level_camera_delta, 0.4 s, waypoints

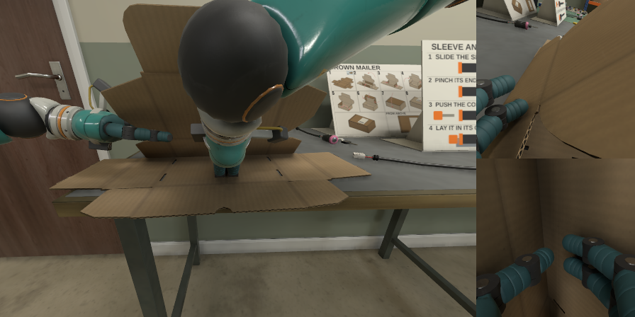R -27 110 326, -10 55 83, 5 84 -54, 7, tips 0 -10 145, 12 14 148, -12 14 149. L -138 72 331, 97 18 16, 19 -17 -97, 65, tips 0 44 145, 12 -43 146, -12 -32 146. Base. Head -4 20. Camera 942, 0 34 94, 100 0 0

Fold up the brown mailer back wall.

R502512500499500499511t500500500i500511502m500509501 L499500504494498499491t500492500i500509500m500499500 B500500500
